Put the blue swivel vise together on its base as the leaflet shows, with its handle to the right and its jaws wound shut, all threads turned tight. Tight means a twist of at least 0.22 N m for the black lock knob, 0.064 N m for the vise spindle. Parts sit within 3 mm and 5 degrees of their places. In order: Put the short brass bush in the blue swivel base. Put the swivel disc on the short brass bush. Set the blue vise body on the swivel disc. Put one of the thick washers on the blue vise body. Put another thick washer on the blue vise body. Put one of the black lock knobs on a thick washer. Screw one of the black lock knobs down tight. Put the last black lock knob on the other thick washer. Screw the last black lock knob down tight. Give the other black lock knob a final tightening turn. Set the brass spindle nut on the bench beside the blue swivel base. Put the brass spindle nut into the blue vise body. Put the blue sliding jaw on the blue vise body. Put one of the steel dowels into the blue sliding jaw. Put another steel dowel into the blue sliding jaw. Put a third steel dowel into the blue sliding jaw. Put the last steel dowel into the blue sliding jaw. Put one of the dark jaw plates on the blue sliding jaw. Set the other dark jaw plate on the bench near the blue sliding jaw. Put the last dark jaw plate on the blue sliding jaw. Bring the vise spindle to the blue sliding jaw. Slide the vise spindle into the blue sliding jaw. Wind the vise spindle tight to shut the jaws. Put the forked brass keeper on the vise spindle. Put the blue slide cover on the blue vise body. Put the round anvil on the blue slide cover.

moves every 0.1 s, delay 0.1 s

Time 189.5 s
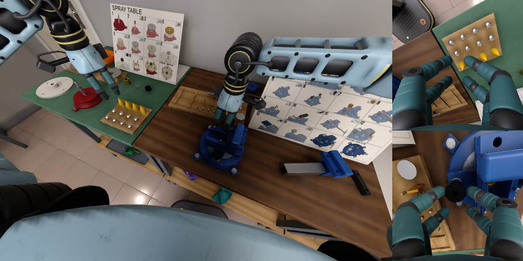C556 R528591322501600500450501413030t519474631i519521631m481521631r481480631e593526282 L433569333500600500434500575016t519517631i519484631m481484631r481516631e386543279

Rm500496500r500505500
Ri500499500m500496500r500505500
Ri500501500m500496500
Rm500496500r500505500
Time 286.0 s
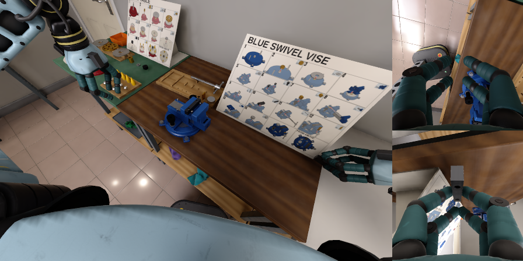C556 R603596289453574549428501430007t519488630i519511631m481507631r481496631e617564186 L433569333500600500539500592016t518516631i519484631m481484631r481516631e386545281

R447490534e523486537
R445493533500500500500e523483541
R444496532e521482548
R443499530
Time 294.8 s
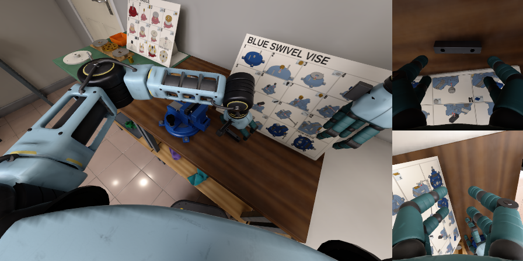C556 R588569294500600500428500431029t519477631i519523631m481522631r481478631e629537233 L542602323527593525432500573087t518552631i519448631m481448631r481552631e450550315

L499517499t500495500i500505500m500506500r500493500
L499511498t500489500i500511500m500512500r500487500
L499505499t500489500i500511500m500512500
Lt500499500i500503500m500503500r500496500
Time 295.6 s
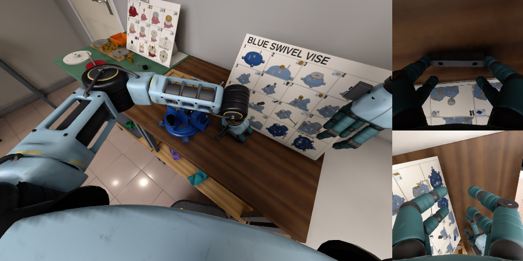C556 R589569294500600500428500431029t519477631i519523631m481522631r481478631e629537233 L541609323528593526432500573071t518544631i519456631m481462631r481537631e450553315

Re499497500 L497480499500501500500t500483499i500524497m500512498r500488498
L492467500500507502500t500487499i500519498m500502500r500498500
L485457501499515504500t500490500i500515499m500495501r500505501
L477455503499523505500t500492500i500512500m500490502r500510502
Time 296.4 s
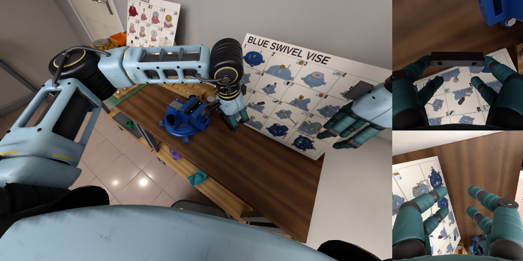C556 R589569294500600500428500431029t519477631i519523631m481522631r481478631e629536233 L532587324528595514461498592071t518543631i519455631m481468631r481531631e440543315

L470460503498533502500t500492500i500513500m500502500r500498500
L469459503498533501500t500489499i500518499m500508499r500492499
L469460504498533500500t500486499i500522498m500512498r500488498
L469461504498533499500t500487499i500521498
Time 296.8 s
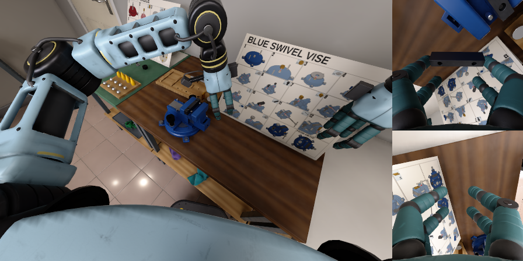C556 R589569294500600500428500431029t519477631i519523631m481522631r481478631e629536233 L521572325529596501501499600071t518543631i519455631m481467631r481532631e433540314

L469465503498533498500t500490500i500517499m500501500r500499500
L470477503498532497500t500492500i500514499m500495501r500505501
L473494503499529496500t500494500i500511500m500492502r500508502
L480515502499521497500t500495500i500510500m500492501r500508501
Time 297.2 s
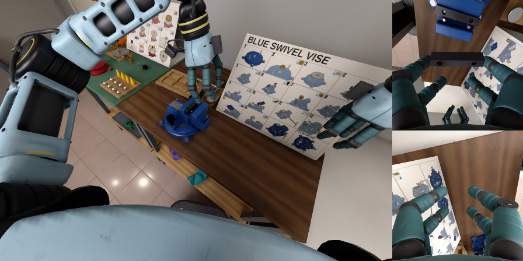C556 R589569294500600500428500431029t519477631i519523631m481522631r481478631e629536233 L512561325528595488537500593071t518542631i519455631m481475630r481524629e428539312

L487530501499513498500i500508500m500493501r500507501
L494533500t500496500m500495500r500505500
L497528499t500494500i500509500m500498500r500502500
L499516498t500491499i500515499m500505499r500495499
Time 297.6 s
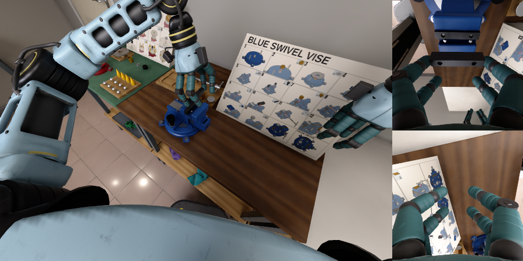C556 R589569294500600500428500431029t519477631i519523631m481522631r481478631e629536233 L506568326528594480559500581072t518543631i519455631m481465631r481534631e424545312

Lt500487499i500520498m500511498r500489498
L499501499t500486499i500522498m500512498r500488498
Lt500489500i500518499m500505500r500495500
Lt500491500i500514499m500497501r500503501
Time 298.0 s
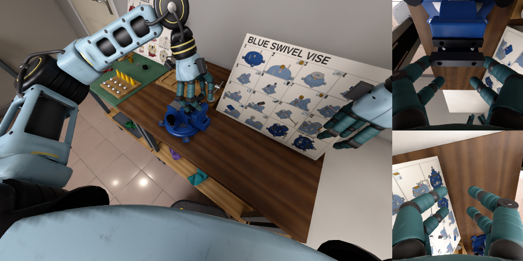C556 R589569294500600500428500431029t519477631i519523631m481522631r481478631e629536233 L505572326528594480559500581070t518542631i519456631m481471630r481528630e423547312

Lt500494500i500511499m500492501r500508501
L500501499501500501500t500495500i500509500m500491501r500509501
L500503499i500508500m500493500r500507500
L501504499501500501500t500496500m500494500r500506500
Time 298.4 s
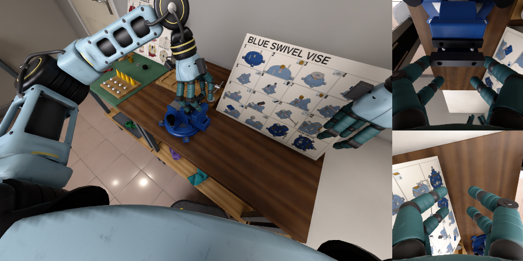C556 R589569294500600500428500431029t519477631i519523631m481522631r481478631e629536233 L506573326528594480559500581071t518543631i519455631m481469631r481530630e423547312

L500504499501501502500i500508500m500497500
L500505499t500493500i500513500m500502500r500498500
L500504499t500489499i500518499m500509499r500491499
L500504499t500486499i500522498m500513498r500487498
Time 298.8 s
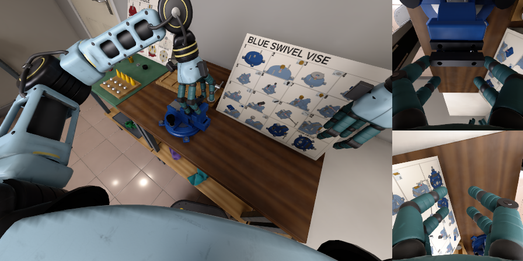C556 R589569294500600500428500431029t519477631i519523631m481522631r481478631e629536233 L506575326525595481560500580072t518543631i519455631m481464631r481535630e424547312

L499503499t500487500i500520499m500510499r500490499
L498502500t500490500i500517499m500502500r500498500
L498502500499500499500t500492500i500513499m500495501r500505501
L498504500499500498500t500494500i500511500m500492501r500508501
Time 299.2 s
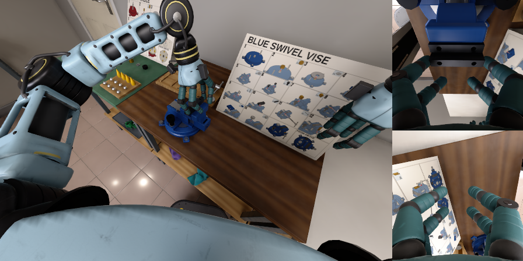C556 R589569294500600500428500431029t519477631i519523631m481522631r481478631e629536233 L506576326525595481560500580071t518542631i519455631m481475630r481524629e424548312

L499505499498500498500t500495500i500510500m500492501r500508501
L499506499t500496500i500509500m500493501r500507501
L500506499i500508500m500495500
L500506499m500496500r500504500
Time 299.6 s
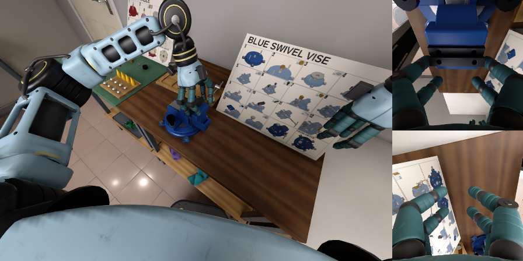C556 R589569294500600500428500431029t519477631i519523631m481522631r481478631e629536233 L506577327527594479560501580071t518543631i519455631m481467631r481532630e423549312

L499506499t500493500i500512500m500502500r500498500
Lt500490500i500517499m500507499r500493499
L499503499t500488500i500520499m500511499r500489499
L499499499t500489500i500518499m500507499r500493499
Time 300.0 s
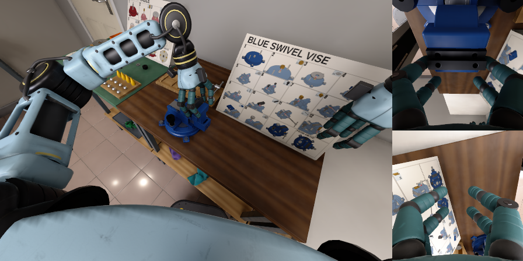C556 R589569294500600500428500431029t519477631i519523631m481522631r481478631e629536233 L506579327527594479560501580071t518543631i519455631m481466631r481533631e423550312

Lt500490500i500516500m500502500r500498500
hold
hold
hold
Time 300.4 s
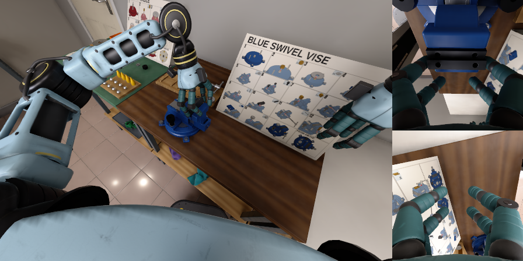C556 R589569294500600500428500431029t519477631i519523631m481522631r481478631e629536233 L506579326527594479560501580071t518542631i519455631m481472630r481527630e423550312

hold
Lt500492500i500514499m500498500r500502500
Lt500493500i500512500m500496501r500504501
Lt500494500i500510500m500494501r500506501
Lt500495500i500509500m500494501r500506501
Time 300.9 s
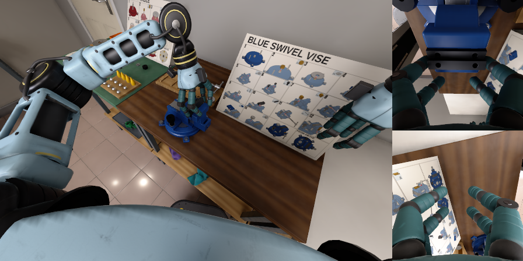C556 R589569294500600500428500431029t519477631i519523631m481522631r481478631e629536233 L506579326527594479560501580071t518543631i519455631m481471630r481528630e423550311

Lt500496500i500508500m500495500r500505500
hold
Lt500493500i500511500m500501500r500499500
L499500499t500491500i500514499m500506499r500494499
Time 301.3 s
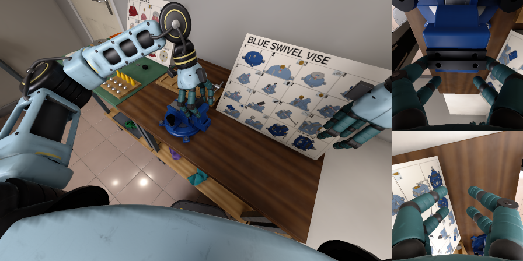C556 R589569294500600500428500431029t519477631i519523631m481522631r481478631e629536233 L506579326527594479560501580072t518543631i519455631m481465631r481535631e423550311

R499495498 Lt500496500i500506500m500503500r500497500
R498488496 Lt500501500i500499500m500498500r500502500
R497490488 Lt500503500i500497500m500494500r500506500
R495499477 Lt500505500i500495500m500492500r500508500
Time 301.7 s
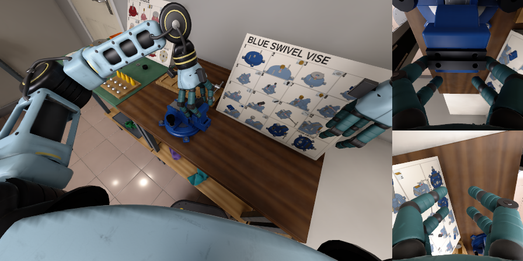C556 R588567293500600500428500431029t519477631i519523631m481522631r481478631e629536233 L506579326527594479560501580073t518544631i519454631m481467631r481532631e423550311

R494506473 Lt500510500i500490500m500483500r500518500
R495508476 Lt500507500i500493500
R497506485 Lt500503500i500499500m500489500
R498503493 Li500502500r500505500
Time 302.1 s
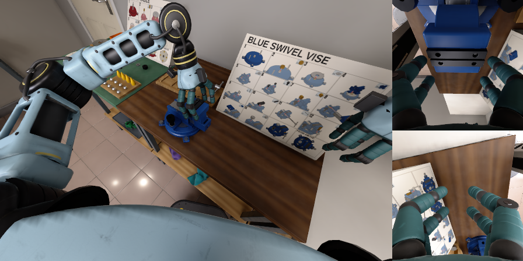C556 R587568286500600500428500431029t519477631i519523631m481522631r481478631e630539228 L506579326527594479560501580089t518552631i519447631m481454631r481546631e423550312

hold
hold
hold
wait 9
L499492499
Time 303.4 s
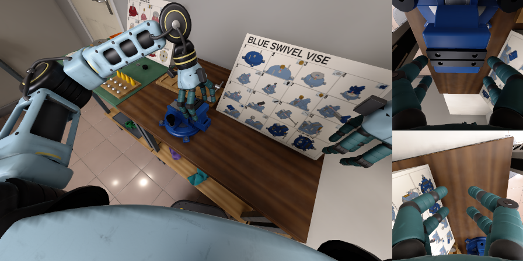C556 R587569284500600500428500431029t519477631i519523631m481522631r481478631e630540227 L506579326527594479560501580087t518552631i519449631m481449631r481551631e423550312

L498482500501501499500
L490479504503508499500
L479484510507519498500
L468494517510528498500
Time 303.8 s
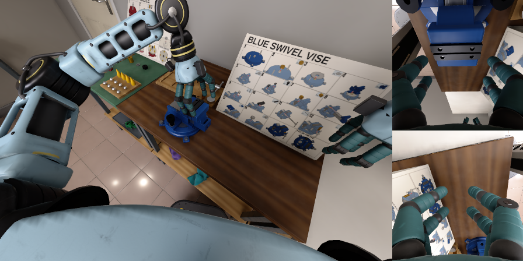C556 R587569284500600500428500431029t519477631i519523631m481522631r481478631e630540227 L504574327527594479564499577087t518552631i519449631m481449631r481551631e423548312

L463503520512533497500
L461509521512534497500
L460512521512535498500
L461512521511536499500
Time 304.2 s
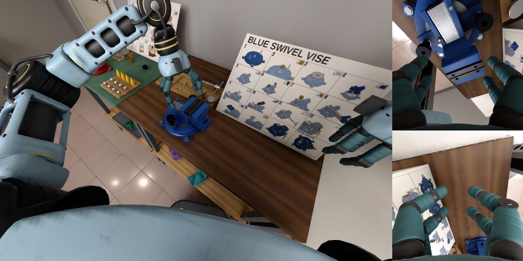C556 R587569284500600500428500431029t519477631i519523631m481522631r481478631e630540226 L491575335523596483589487544087t518552631i519449631m481449631r481551631e417549309

L461512521511536499500
L461511520510536499500
L460512520510536500500
L461511521510536501500
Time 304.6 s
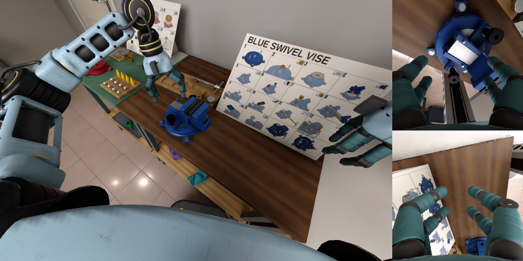C556 R587569284500600500428500431029t519477631i519523631m481522631r481478631e630540226 L476579343517598487598482499087t518552631i519449631m481449631r481551631e411551306

L461512521509537501500
L461511521508537501500
L461511521508537501500
L461511520508537502500
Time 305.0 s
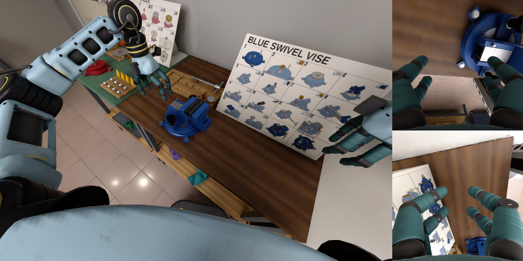C556 R587569284500600500428500431029t519477631i519523631m481522631r481478631e630540227 L462584351512599491587485453087t518552631i519449631m481449631r481551631e406552303

L461512520507537502500
L461512521507537503500
L462512521506537503500
L463511520506536503500
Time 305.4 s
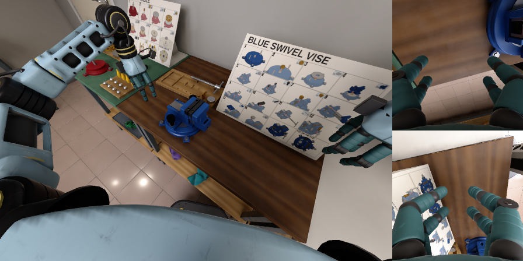C556 R587569284500600500428500431029t519477631i519523631m481522631r481478631e630540227 L448588359506600495556492418087t518552631i519449631m481449631r481551631e403553301

L464510519505535503500
L469509516504530503500
L477506512503523503500
L486503507502514502500
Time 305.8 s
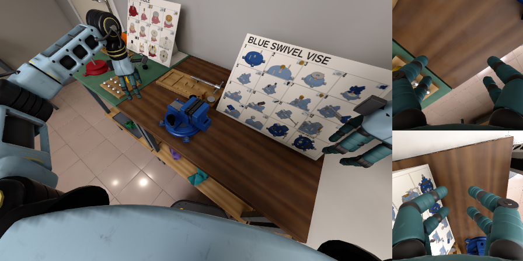C556 R587569284500600500428500431029t519477631i519523631m481522631r481478631e630540226 L435592366501600499519498402087t518552631i519449631m481449631r481551631e402553299

hold
L498500500
hold
hold
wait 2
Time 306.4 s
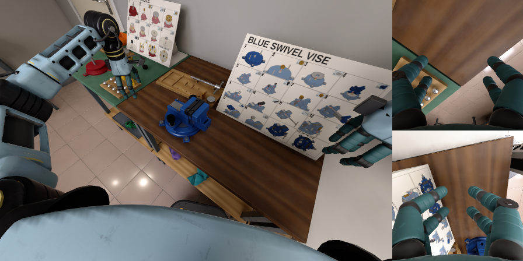C556 R587569284500600500428500431029t519477631i519523631m481522631r481478631e630540227 L433593367500600500510500401087t518552631i519449631m481449631r481551631e401553299

R501500499 L501499499
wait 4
B500501496
B501505486
B501509473
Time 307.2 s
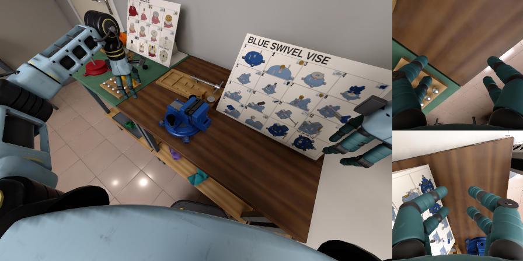C556 R587569284500600500428500431029t519477631i519523631m481522631r481478631e630540226 L433593367500600500511500401087t518552631i519449631m481449631r481551631e402553299

R499499499 L500500499 B502513461
B503516450
B503520441
B503522434
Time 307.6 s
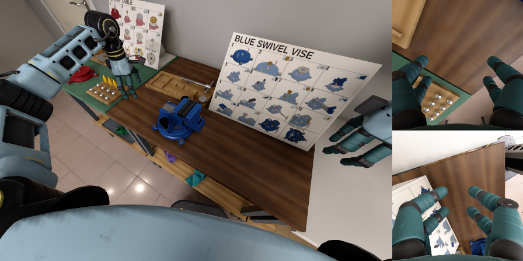C556 R587569284500600500428500431029t519477631i519523631m481522631r481478631e629541224 L433593367500600500511500401087t518552631i519449631m481449631r481551631e402553302

L499500499 B504523429
B505524426
B505525425
B505524427
